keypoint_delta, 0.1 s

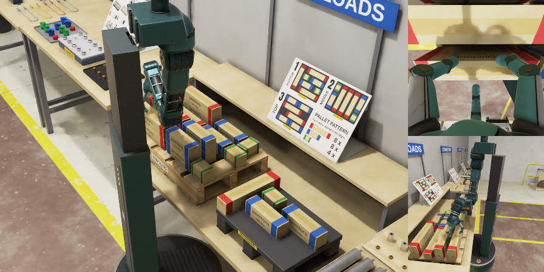R -241 1266 2104, 0 100 0, 9 0 -100, 78, tips 0 -46 153, 45 26 152, -38 22 152. Base. Camera 1520, 0 56 83, 100 1 0

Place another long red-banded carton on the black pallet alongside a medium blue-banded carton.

R500505500499500506500500495t500494500i501501500m493504500 B500500500
